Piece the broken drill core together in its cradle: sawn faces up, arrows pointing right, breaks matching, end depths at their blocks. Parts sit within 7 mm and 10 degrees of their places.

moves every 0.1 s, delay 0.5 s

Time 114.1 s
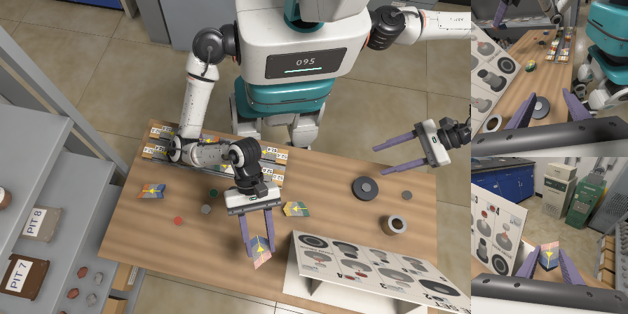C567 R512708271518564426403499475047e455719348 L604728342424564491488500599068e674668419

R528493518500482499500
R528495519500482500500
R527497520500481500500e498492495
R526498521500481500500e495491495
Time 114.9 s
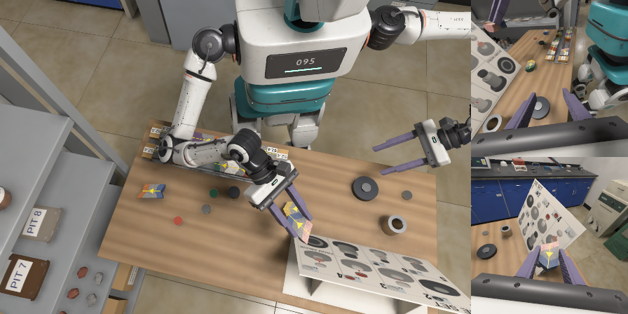C567 R538701287556564448433499426047e450710343 L604728342424564491488500599068e674668419

R506502507e481475496
hold
hold
R499499500500500500500
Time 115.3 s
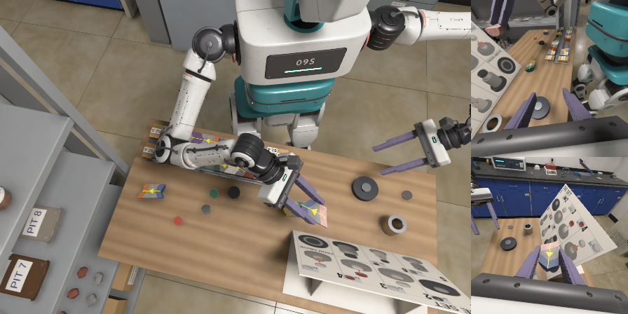C567 R548701296568564465455500411047e448707341 L604728342424564491488500599068e674668419

hold
B500500499
B499500493
B498500481
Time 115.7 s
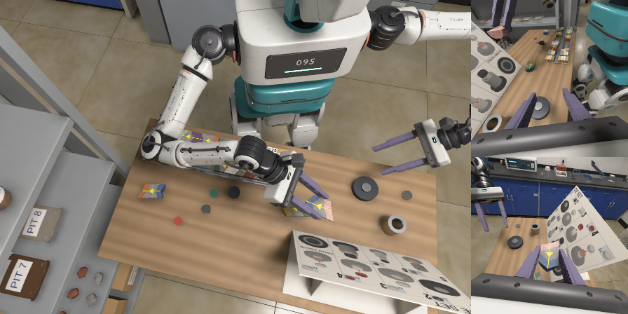C567 R551702298571564470461500408047e442697339 L604728342424564491488500599068e674668419

B497500468
B496500456
R499500500 L499500500 B495500445
L499500500 B495500437
R499499501 B494501431
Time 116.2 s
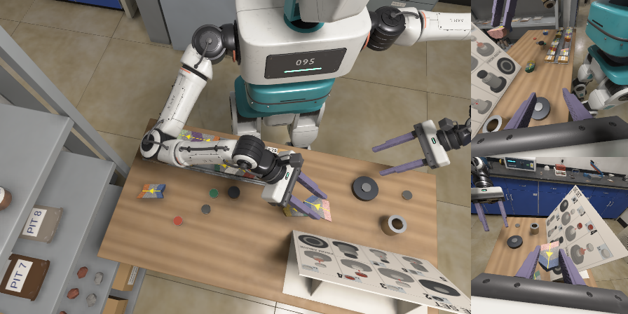C567 R549702298570564469460500408047e441697340 L603728341424564492489500599068e674668418

B494501428
L500500500 B494501428
B494500429
B494500433
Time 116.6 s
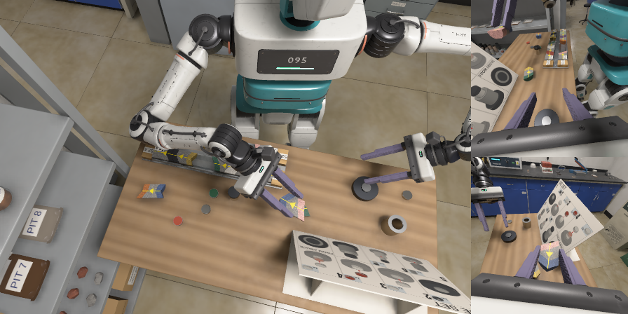C567 R530702300565564459447500415047e431697355 L590728334423564503504500600068e672668402

B495500440
B496500450
B496500460
L501500500 B497500472
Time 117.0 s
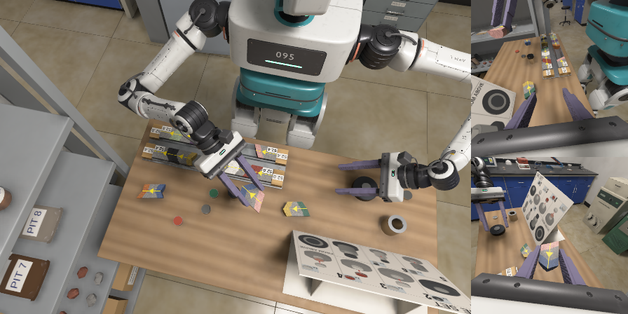C567 R503702307554564446429500429047e419697382 L569728326426564520526500597068e664668375

B499500485
R501500499 L502500500
R501500498
hold
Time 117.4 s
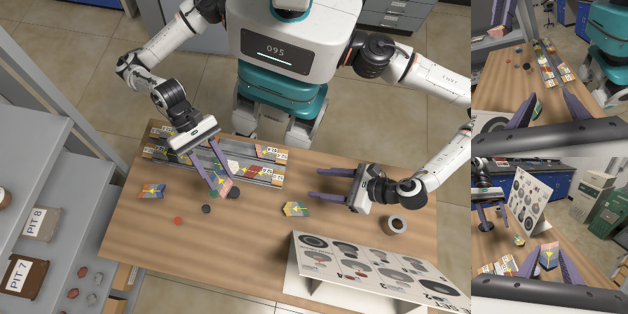C567 R483702316544564437418500443047e413697406 L552728324431564533542500591068e653669354

hold
hold
hold
R508508515499497500500
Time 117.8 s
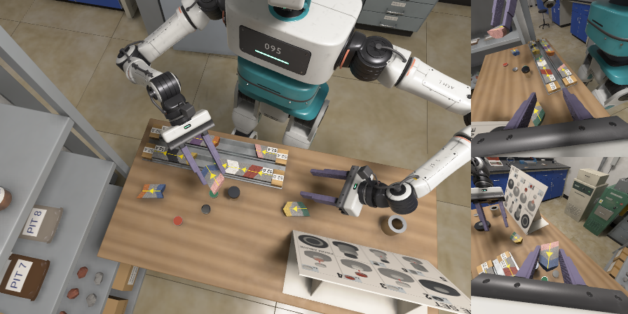C567 R479702318541564436416500446047e413697414 L548728324432564535546500589068e649668348

R516517531499494499500e490503526
R521522539499492499500e484493534
R524525541499490499500e482483535
R526528541499489499500e483474531
R527528540500488499500e484465523
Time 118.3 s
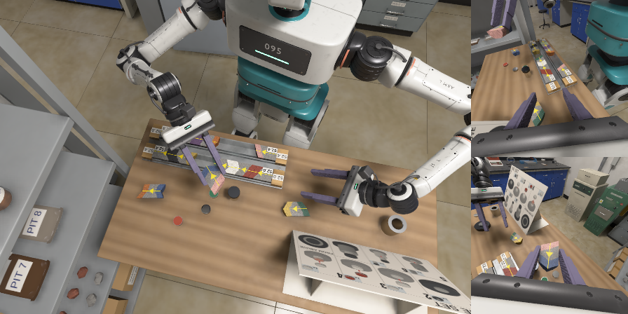C567 R480702318541564436416500446047e413697413 L548728324432564535546500589068e650668348

R527528538500488499500e488461512
R527528535500488499500e492464502
R527526530500487500500e495465490
R526523526500486500500e500466479
